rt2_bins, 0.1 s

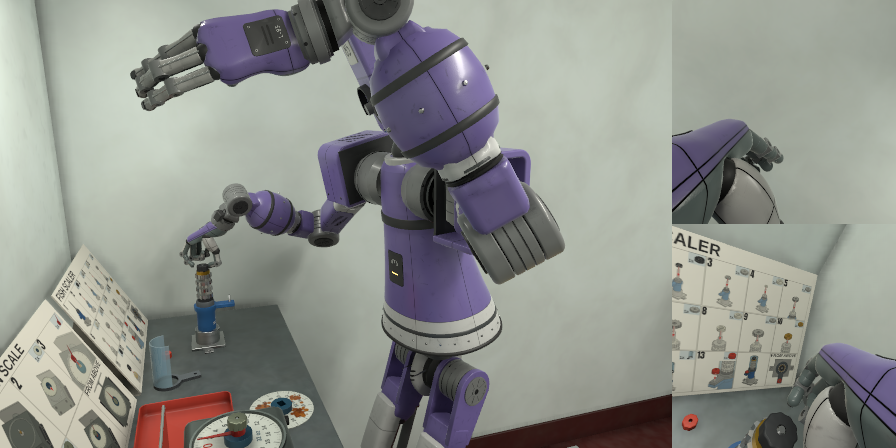R 355 -472 214, 10 9 -99, 66 -75 0, 22, tips 4 21 106, 17 72 107, 6 43 74, -10 41 66. L 503 245 678, 32 -86 -40, -93 -36 3, 96, tips 15 12 123, 21 -106 124, 4 -106 125, -13 -107 122. Base. Camera 637 833 648, -46 -85 -24, -88 48 -1

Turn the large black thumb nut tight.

0 123 136 129 128 128 128 197 130 128 128 128 128 128 128 128 128 128 128 128 128 128 128 128 128 128 0 128 128 128 128 128 128 128 128 128 128 128 128 128 128 128
